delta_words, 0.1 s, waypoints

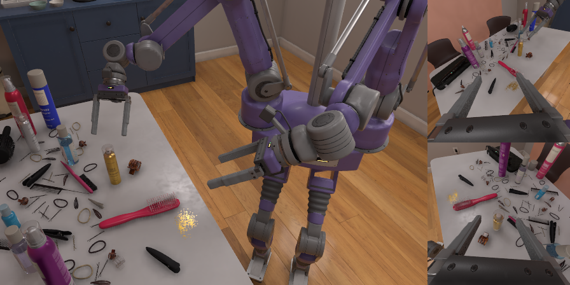R -313 593 807, -6 69 -72, -100 0 8, 80. L 11 490 526, -83 52 18, 26 7 96, 80. Camera 767, 0 62 79, 100 0 0

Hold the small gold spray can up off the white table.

R up 1 tipaway 0 L right 1 near 1 tipaway 0
